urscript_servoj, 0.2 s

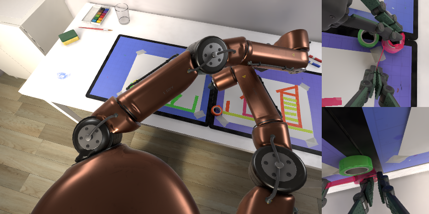R joints 117 1 -93 40 -106 27 -139, 793 387 775, 63 57 -53, -68 73 -2, 11. L joints 117 34 -113 46 109 -91 -24, 839 291 770, -9 38 -92, 81 56 15, 1. Torso joints 147. Camera 235 53 1414, 22 37 -90, 86 -51 0
servoj([2.0352, 0.0237, -1.6277, 0.7008, -1.8464, 0.4789, -2.4313]) # right
rq_move(235) # right
servoj([2.0422, 0.6005, -1.9653, 0.7997, 1.8997, -1.5945, -0.4225]) # left
rq_move(254) # left
set_torso([0.147])

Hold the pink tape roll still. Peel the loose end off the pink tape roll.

servoj([2.0272, 0.0084, -1.6165, 0.6931, -1.8312, 0.4646, -2.4481]) # right
rq_move(255) # right
servoj([2.0204, 0.5133, -1.9349, 0.6525, 1.8955, -1.6176, -0.4724]) # left
rq_move(255) # left
